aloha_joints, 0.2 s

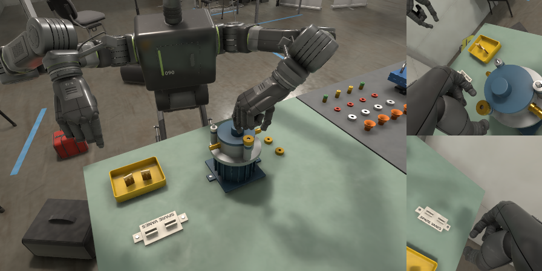R joints 118 50 -79 96 -95 82 -148, 565 -221 1049, 0 1 -100, 97 26 0, 7, tips 15 31 124, 15 63 125, 6 44 74, -10 40 66, -22 39 60. L joints 112 35 -80 70 124 -87 -54, 556 134 1007, 0 1 -100, 8 100 1, 28, tips 16 -17 124, 15 -76 125, 6 -43 74, -10 -40 66, -22 -39 59. Torso joints 177. Base. Camera 1037 -51 1417, -76 10 -65, 17 98 -5
[1.948, 0.604, -1.403, 1.223, 2.164, -1.520, -0.935, 0.29, 0.016, -0.017, 0.124, 0.015, -0.076, 0.125, 0.006, -0.043, 0.074, -0.010, -0.040, 0.066, -0.022, -0.039, 0.059, 2.068, 0.872, -1.387, 1.668, -1.654, 1.424, -2.579, 0.07, 0.015, 0.031, 0.124, 0.015, 0.063, 0.125, 0.006, 0.044, 0.074, -0.010, 0.040, 0.066, -0.022, 0.039, 0.060, 0.177, 0.000, 0.000, 0.000]

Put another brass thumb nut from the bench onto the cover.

[2.029, 0.853, -1.465, 1.538, 2.081, -1.330, -0.528, 0.29, 0.016, -0.017, 0.124, 0.015, -0.077, 0.125, 0.006, -0.043, 0.075, -0.010, -0.040, 0.065, -0.021, -0.039, 0.060, 2.071, 0.872, -1.386, 1.668, -1.653, 1.426, -2.579, 0.08, 0.014, 0.031, 0.125, 0.015, 0.063, 0.125, 0.006, 0.043, 0.073, -0.010, 0.040, 0.066, -0.021, 0.039, 0.060, 0.176, 0.000, 0.000, 0.000]
